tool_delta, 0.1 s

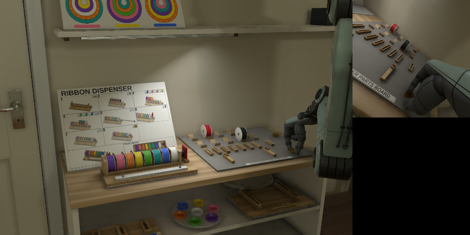R 454 510 1329, -1 100 3, -35 -4 93, 10, tips 19 34 148, 21 74 150, 8 52 86, -13 48 76. Base. Camera 542, 0 28 96, 100 0 0

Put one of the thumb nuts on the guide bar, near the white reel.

R500501476500500500490t501510497i501490497m500500496r500500497 B500500500
